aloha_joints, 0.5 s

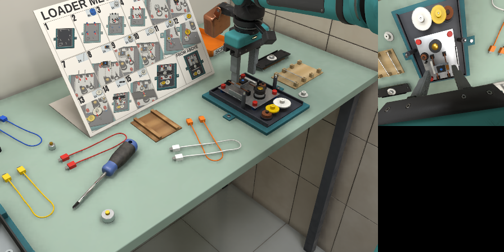R joints -34 -2 107 0 76 -17, 531 316 919, 0 0 -100, -78 63 0, 52. Base. Camera -414 302 1460, 79 13 -61, 16 -99 0
[-0.593, -0.040, 1.859, -0.002, 1.321, -0.297, 0.47, 0.000, 0.000, 0.000]

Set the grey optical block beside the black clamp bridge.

[-0.592, -0.034, 1.892, -0.002, 1.283, -0.297, 0.47, 0.000, 0.000, 0.000]
